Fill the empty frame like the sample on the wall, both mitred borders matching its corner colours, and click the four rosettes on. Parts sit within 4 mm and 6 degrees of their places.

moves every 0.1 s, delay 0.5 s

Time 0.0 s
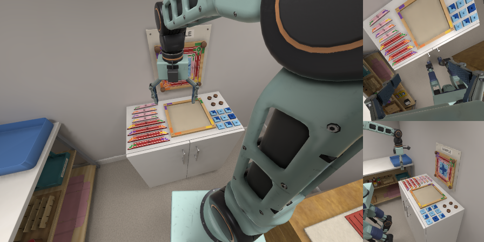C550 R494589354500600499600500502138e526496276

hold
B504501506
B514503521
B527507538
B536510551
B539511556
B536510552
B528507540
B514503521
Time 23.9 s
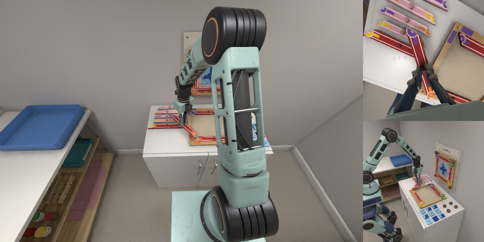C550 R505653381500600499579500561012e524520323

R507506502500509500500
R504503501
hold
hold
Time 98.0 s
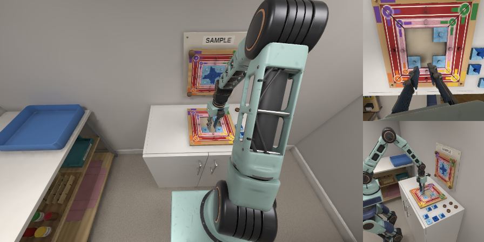C550 R549655372500600499597500526029e543516319

R554500486500505499500
R553501486500505499500
R553503486500504499500
R553503487500504500500
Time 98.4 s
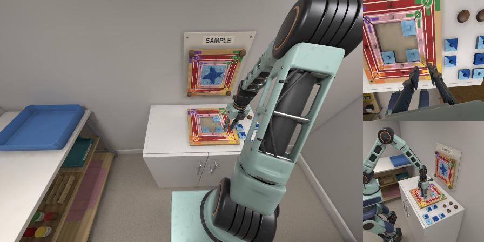C550 R573653366499600499598501519029e554515314

R553504487500505500500
R549506487500505499500
R540510489500504499500
R529511493500503499500
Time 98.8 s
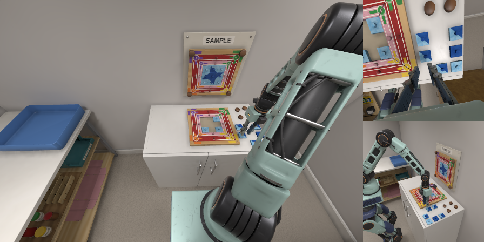C550 R597653360499600499599501511029e566517311

R519508496
R509504498
R503502499
hold
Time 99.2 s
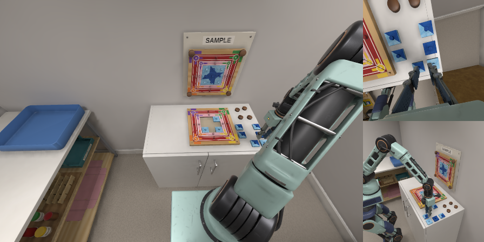C550 R618655354499600498600501505029e577522309

hold
hold
hold
hold
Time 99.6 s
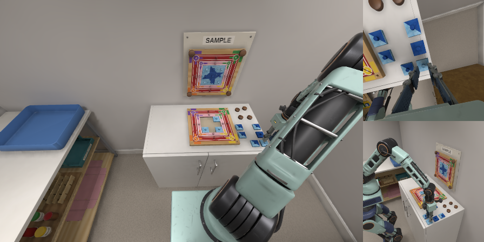C550 R626658352499600499600501503029e582526309

hold
R500506500500501501500
R499512499
R499514499
R499511500
R500508500
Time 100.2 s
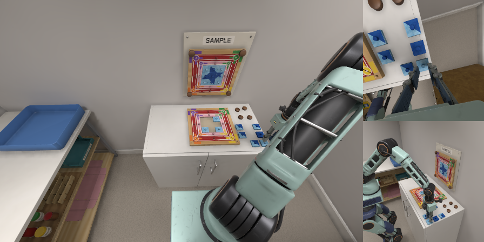C550 R626659352500600499600500503029e582526309

R501504500
R500502500
R500501500500500500471
hold
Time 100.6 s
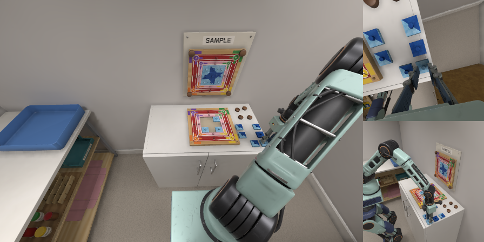C550 R625663352499600498600501502029e584529310

hold
hold
hold
hold
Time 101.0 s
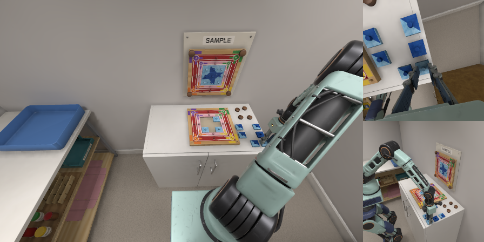C550 R625665352499600499600501502029e585530311

R500498500
R500487500
R497477501
R486475507
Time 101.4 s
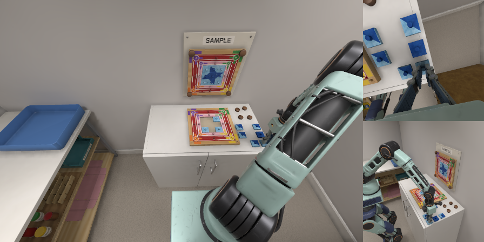C550 R625665352499600499600501502012e585530311

R473480514
R460486521
R451490525
R447493527
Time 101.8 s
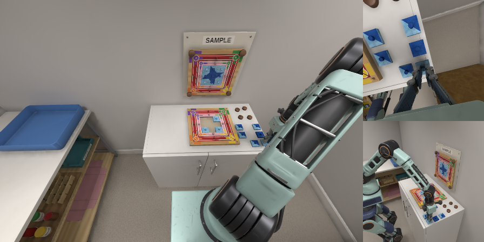C550 R625663352499600499600501502012e584529310

R446496528
R447498527
R447498527
R447499527
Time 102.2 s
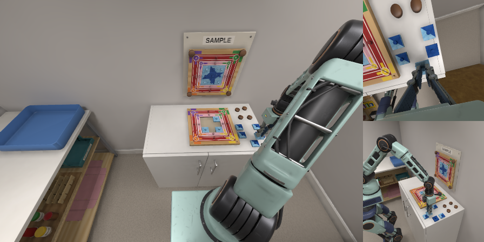C550 R614654358499600499600501502012e575522310

R448501528
R447502527
R447503526
R447503527
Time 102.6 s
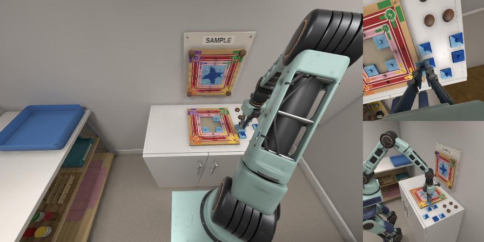C550 R588652371499600498600501502012e563519316

R449505527
R456508523
R464510518
R476508512
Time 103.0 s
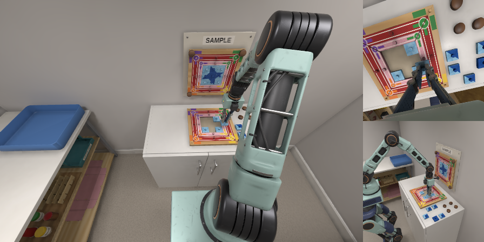C550 R567652382499600498600501502012e551521322

R487506507
R495503503
R499501500501500500500
hold
